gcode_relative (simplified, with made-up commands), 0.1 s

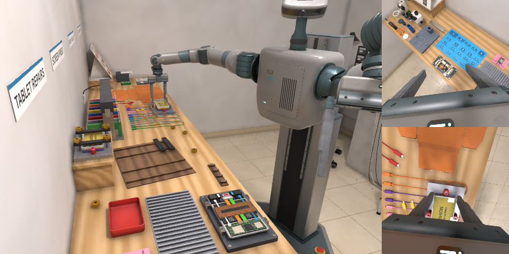R 177 -938 799, 0 0 -100, -95 30 0, 75. L 576 538 1104, 41 25 -88, 52 -85 0, 128. Base. Camera 1042 697 1361, -53 -76 -39, -82 57 1

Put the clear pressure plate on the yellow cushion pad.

T1 G91 G1 X-0.1 Y-0.2 Z-1.3 A0.0 B0.0 C0.0 S63.2
